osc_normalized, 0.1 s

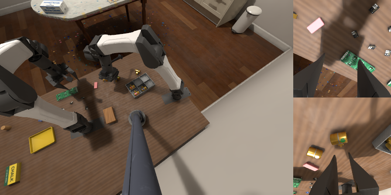R 310 57 49, -23 19 -96, -62 -79 -1, 29. L 321 298 93, -3 -2 -100, -53 85 0, 75. Camera -108 -20 619, 34 -13 -93, -35 -94 0

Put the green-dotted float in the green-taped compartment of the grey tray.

[0.003, -0.008, -0.046, -0.003, 0.003, -0.004, -0.28, 0.000, 0.000, 0.000, 0.000, 0.000, 0.000, -1.00]
